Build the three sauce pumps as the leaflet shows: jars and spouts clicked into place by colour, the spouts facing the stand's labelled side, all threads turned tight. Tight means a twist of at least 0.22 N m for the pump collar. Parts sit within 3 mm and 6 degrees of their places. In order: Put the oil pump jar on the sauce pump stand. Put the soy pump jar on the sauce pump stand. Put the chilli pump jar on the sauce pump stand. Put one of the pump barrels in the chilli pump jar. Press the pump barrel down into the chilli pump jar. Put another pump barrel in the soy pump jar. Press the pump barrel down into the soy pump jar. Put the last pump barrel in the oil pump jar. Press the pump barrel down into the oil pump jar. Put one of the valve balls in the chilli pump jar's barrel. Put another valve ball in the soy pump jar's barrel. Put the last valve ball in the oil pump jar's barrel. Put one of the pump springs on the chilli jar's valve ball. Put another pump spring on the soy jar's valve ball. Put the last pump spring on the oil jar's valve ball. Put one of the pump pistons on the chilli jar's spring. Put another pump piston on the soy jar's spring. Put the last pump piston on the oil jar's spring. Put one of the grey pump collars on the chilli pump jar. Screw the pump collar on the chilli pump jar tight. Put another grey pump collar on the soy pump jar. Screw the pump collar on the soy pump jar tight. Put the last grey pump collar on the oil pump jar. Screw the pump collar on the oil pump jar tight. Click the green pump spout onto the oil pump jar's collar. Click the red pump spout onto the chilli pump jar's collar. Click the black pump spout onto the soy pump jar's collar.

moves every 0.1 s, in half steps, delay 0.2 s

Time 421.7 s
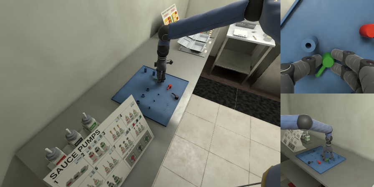C548 R538674449500600497515497401015t500480676i515517678m485518678e634542423

Ri500493498
hold
hold
R499480494t500516494i500488495m500487495
R493466490500496500500t500524489i500481492m500480492
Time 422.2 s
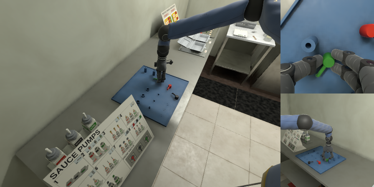C548 R538674449500600497515497401014t500481676i515517678m485518678e634542423

R475456470500486500500t500526487i500480491m500479491e478480497
R457458447500474500500i500479491m500479491e462476495
R433456425502458501500t500525488e444472492
R422456413502446501500e429472489
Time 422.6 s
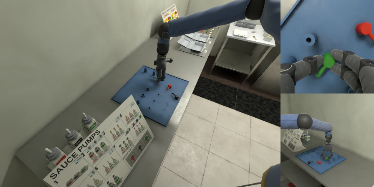C548 R535668445500600497521497402012t500482676i515517677m485518678e631538422

R414456407500436500500e420468485
R415458405499428502500e418464481
R416460404499422502500
R417460407502420501500
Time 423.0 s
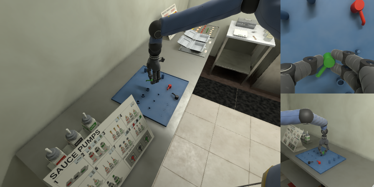C548 R518659428500600498558498419012t500482675i515517678m485518678e616530419

R417460407502418501500
R420462409500418500500e414464466
R422462413500418500500e413460460
R422462416502418501500e415460457
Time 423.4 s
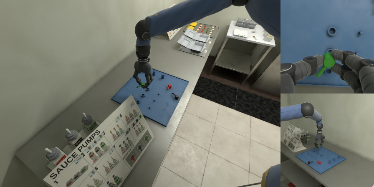C548 R501652409501600499594499465012t500482675i515517678m485518678e598522413

R422464416502418501500e415466454
R422464416500420500500e418484457
R424464414501420498500e420494458
R423464411501418498500
